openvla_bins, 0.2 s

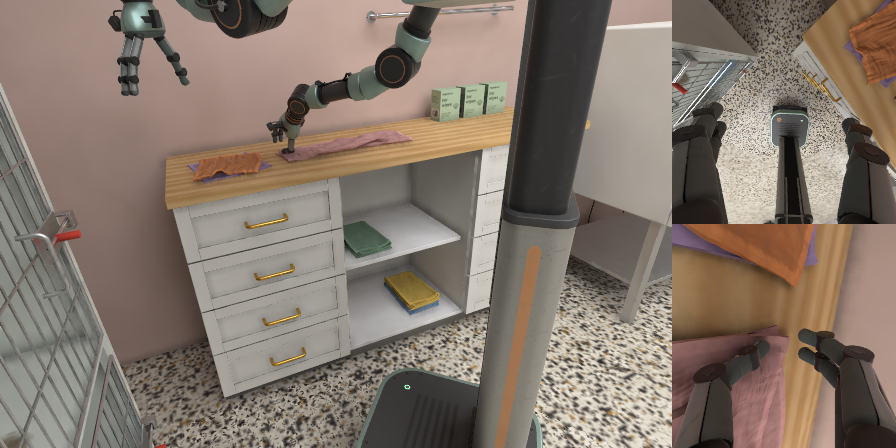R -190 -276 1346, -38 40 84, -43 -87 22, 31, tips 0 -25 145, 12 24 146, -12 24 147. L -374 -297 815, 7 90 44, 40 -43 81, 126, tips 0 75 145, 12 -74 147, -12 -74 147. Camera 1249, -7 -90 -44

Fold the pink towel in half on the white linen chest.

125 123 132 125 128 128 67 128 128 128 128 128 128 128 128 128 128 128 128 128 128 128 255 128 128 128 128 128 128 128 128 128
